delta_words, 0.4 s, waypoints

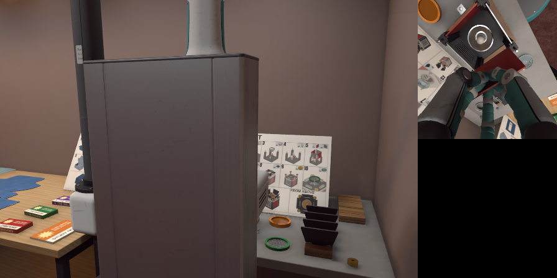R 15 235 1012, 1 100 0, -92 1 40, 10, tips 0 -8 145, 11 -2 147, 8 13 147, -8 13 147, -11 -2 148. Base. Camera 1262, 0 17 99, 100 1 0

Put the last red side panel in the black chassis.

R left 16 down 4 away 8 ccw 3 close 10t500503500i497504498m497494497r503495497l504504497 B500500500
